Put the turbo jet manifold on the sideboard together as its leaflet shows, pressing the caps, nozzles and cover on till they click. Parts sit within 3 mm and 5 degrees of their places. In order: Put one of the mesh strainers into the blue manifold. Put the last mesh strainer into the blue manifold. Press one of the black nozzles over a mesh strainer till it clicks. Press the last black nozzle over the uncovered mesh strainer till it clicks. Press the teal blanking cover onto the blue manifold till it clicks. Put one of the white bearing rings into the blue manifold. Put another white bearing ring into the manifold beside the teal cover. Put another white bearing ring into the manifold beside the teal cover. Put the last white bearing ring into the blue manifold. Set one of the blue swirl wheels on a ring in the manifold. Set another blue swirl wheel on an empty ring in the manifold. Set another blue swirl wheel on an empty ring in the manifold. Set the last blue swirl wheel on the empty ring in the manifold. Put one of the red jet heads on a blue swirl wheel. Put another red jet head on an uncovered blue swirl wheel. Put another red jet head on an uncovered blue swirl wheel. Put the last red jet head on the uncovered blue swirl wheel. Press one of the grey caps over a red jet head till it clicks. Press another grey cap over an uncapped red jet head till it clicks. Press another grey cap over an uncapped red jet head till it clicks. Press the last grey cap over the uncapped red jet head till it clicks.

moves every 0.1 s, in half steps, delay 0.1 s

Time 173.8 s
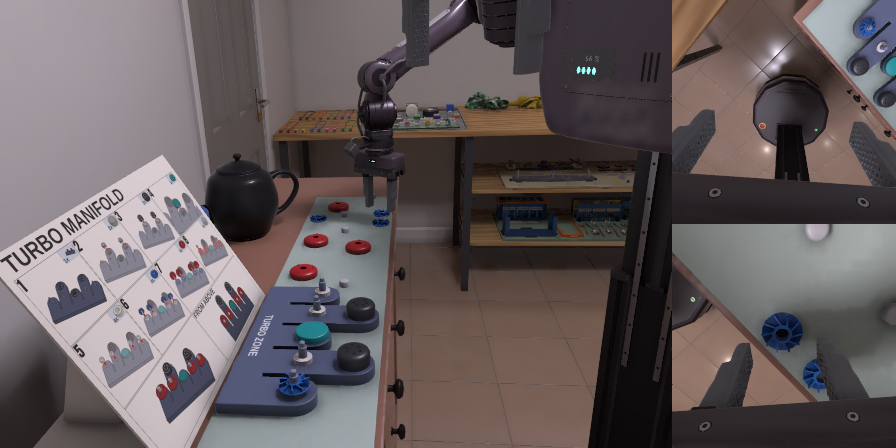C521 R518608555500600500425500566052e578496568 L526512367500600500443500582110e604441369

hold
hold
hold
R501500497
R502500495
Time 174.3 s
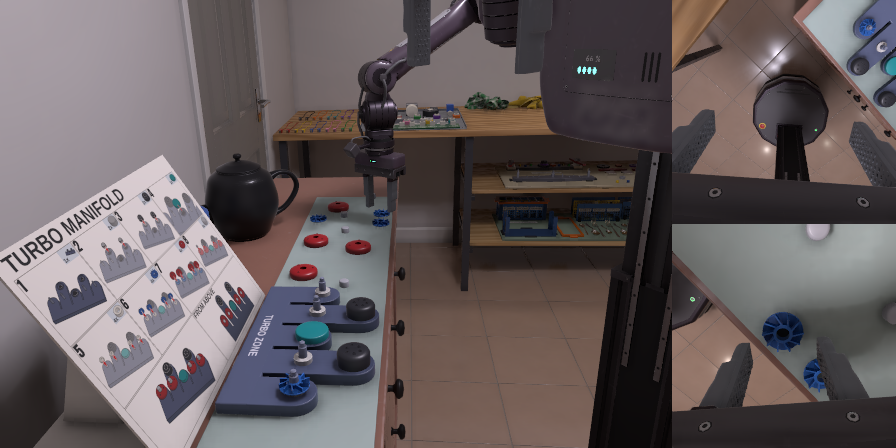C521 R518608555500600500425500566052e578496568 L526512367500600500443500583110e604441369

hold
hold
hold
R503520501
R501540502
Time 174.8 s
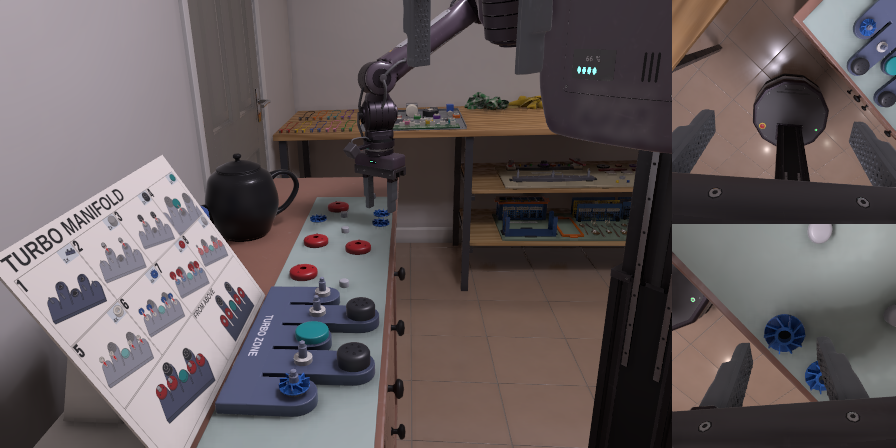C521 R518610555500600500425500566052e577496568 L526512367500600500443500583110e604441369

R500538500
R502526499
R504512500
hold
hold
